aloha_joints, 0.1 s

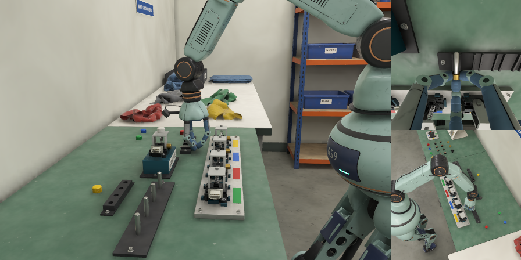R joints 28 44 98 5 35 102, 422 -242 18, -7 2 -100, -70 -72 3, 7, tips 0 -14 146, 12 9 146, -5 3 143. Torso joints 278. Base. Camera 576 793 364, -14 -95 -27, -99 15 -2
[0.486, 0.776, 1.704, 0.086, 0.618, 1.787, 0.05, 0.000, -0.014, 0.146, 0.012, 0.009, 0.146, -0.005, 0.003, 0.143, 0.278, 0.000, 0.000, 0.000]

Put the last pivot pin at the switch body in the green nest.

[0.486, 0.766, 1.706, 0.085, 0.625, 1.789, 0.00, 0.000, -0.006, 0.142, 0.004, 0.000, 0.141, -0.003, 0.002, 0.142, 0.278, 0.000, 0.000, 0.000]
